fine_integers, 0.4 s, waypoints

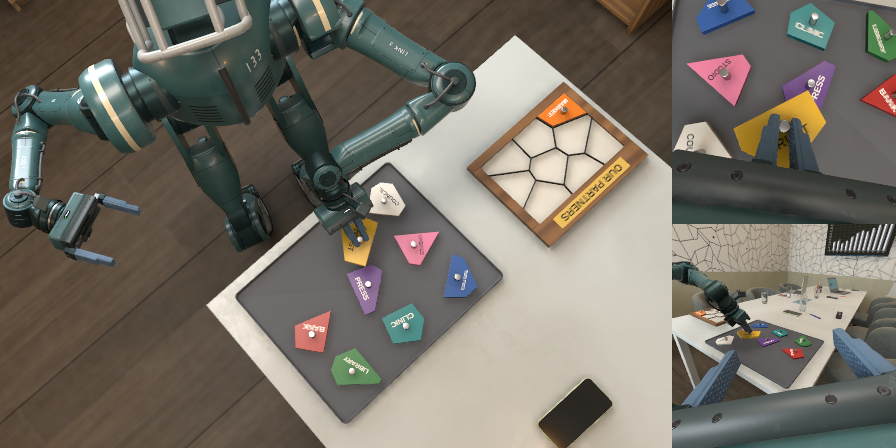R 263 -321 1025, 68 73 -7, 71 -64 28, 110. L 442 100 838, 53 6 -85, 12 -99 0, 13. Base. Camera 829 -30 2271, -29 7 -95, 46 88 -8
26274,-32124,102506,-17590,-10829,-18582,11000,44200,10008,83807,-29801,-1708,-8600,1256,0,0,0

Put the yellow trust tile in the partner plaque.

26278,-32124,102511,-17594,-10828,-18584,11000,49816,23426,84014,-30354,1142,-8711,679,-5,10,0
